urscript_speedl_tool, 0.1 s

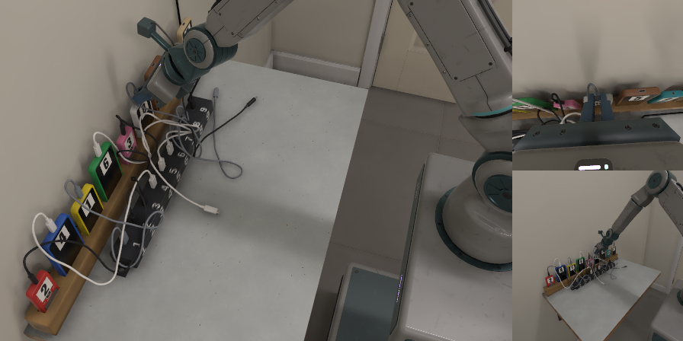R -224 742 715, -66 73 20, 30 0 96, 10. Base. Camera 891, 0 81 58, 100 1 0

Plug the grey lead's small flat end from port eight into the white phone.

speedl(in_tool([0.000, 0.000, 0.000, 0.00, 0.00, 0.00]), a=5)
rq_move(197)
set_base([0.000, 0.000, 0.00])
